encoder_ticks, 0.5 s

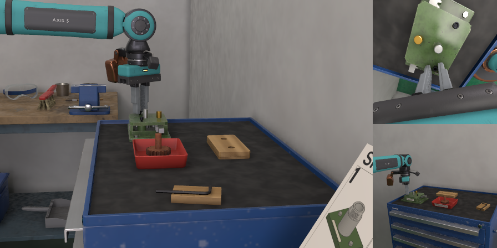R joints 3 4 89 0 86 -123, 700 -39 1020, 1 0 -100, -87 -48 -1, 16. Camera 494 -1310 1277, 25 94 -23, 97 -25 1
2088,2092,3062,2049,3030,654,16

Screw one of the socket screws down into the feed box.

2088,2094,3060,2048,3035,247,0
